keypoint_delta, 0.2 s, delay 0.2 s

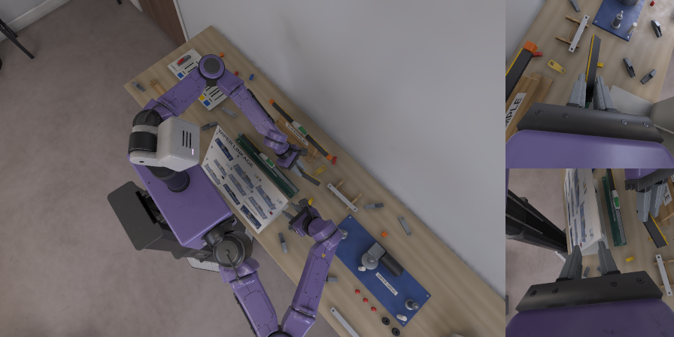R 122 1039 175, -43 77 48, 75 1 66, 32. L 181 1133 356, 53 77 -35, -55 0 -84, 19. Base. Camera 2102, -1 95 31, 100 1 0

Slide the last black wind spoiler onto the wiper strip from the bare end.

R500500500500500500500500500 L535577436484500491471500453 B500500500
